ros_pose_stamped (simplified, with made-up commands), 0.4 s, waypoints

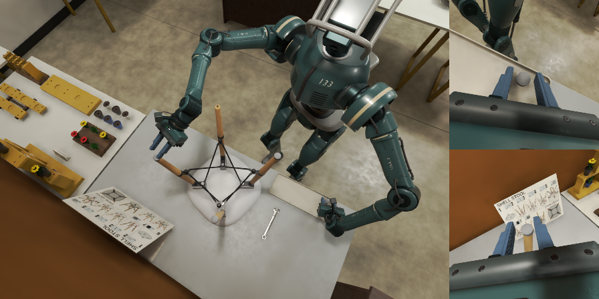R 733 -127 1213, 85 5 -52, 6 -100 1, 33. L 192 382 747, -55 -44 -71, -63 78 1, 38. Base. Camera 702 325 2003, -19 -36 -91, -81 59 -6
right_pose: {position: {x: 0.7326, y: -0.1265, z: 1.2132}, orientation: {x: -0.872, y: -0.030, z: -0.488, w: 0.010}}
right_gripper: {position: 0.0329}
left_pose: {position: {x: 0.1922, y: 0.3816, z: 0.7465}, orientation: {x: 0.310, y: -0.870, z: 0.124, w: 0.363}}
left_gripper: {position: 0.0378}
base: {forward: 0.0000, left: 0.0000, turn_left: 0.000}

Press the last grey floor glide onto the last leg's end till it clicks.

right_pose: {position: {x: 0.7322, y: -0.1268, z: 1.2129}, orientation: {x: -0.872, y: -0.030, z: -0.488, w: 0.010}}
left_pose: {position: {x: 0.1913, y: 0.3812, z: 0.7406}, orientation: {x: 0.311, y: -0.871, z: 0.125, w: 0.360}}
base: {forward: 0.0003, left: -0.0007, turn_left: 0.001}
